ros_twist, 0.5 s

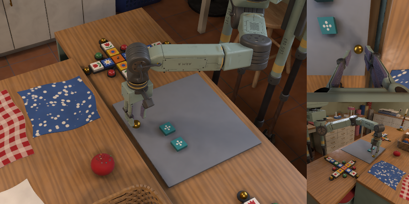R 815 4 52, 0 0 -100, 96 -27 0, 38. Camera 1446 625 1054, -52 -45 -73, -70 72 5

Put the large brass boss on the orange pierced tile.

twist: {linear: {x: 0.004, y: 0.002, z: -0.015}, angular: {x: -0.01, y: 0.01, z: 0.00}}
gripper: {position: 0.038}
